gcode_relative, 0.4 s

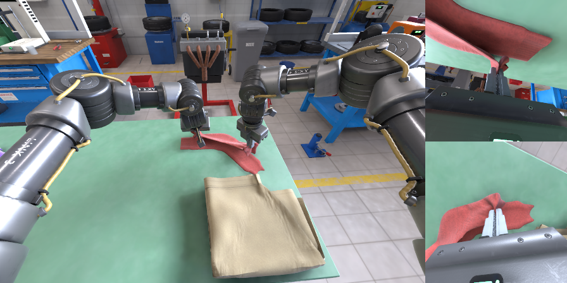R 599 -157 864, 11 -13 -98, -77 -64 0, 3. L 690 71 867, 60 4 -80, -7 100 0, 3. Base. Head 0 45. Camera 132 0 1347, 71 0 -71, 0 -100 0

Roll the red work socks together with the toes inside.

T1 G91 G1 X-25.2 Y10.8 Z-24.2 A0.0 B0.0 C0.0 S2.8
T2 G91 G1 X-25.2 Y10.5 Z-24.2 A0.0 B0.0 C0.0 S0.0
